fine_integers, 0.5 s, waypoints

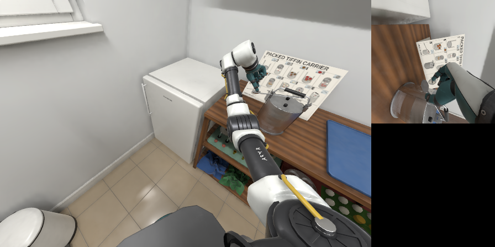R 496 -640 183, -54 -37 -76, 62 -79 -6, 24, tips 15 19 125, 15 74 125, 6 44 74, -10 40 66, -21 39 59. Base. Head -25 40. Camera 137 -41 507, 60 -32 -74, -42 -91 6
49577,-63992,18340,26271,9382,-10051,2432,1466,1944,12479,1489,7399,12541,646,4354,7434,-1015,4033,6613,-2143,3869,5948,0,0,0,-4387,6986

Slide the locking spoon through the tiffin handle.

49141,-64191,16203,26379,9237,-10131,2448,1477,1933,12480,1460,7417,12535,642,4352,7415,-1021,4040,6571,-2067,3882,5896,11,10,2,-4393,6988
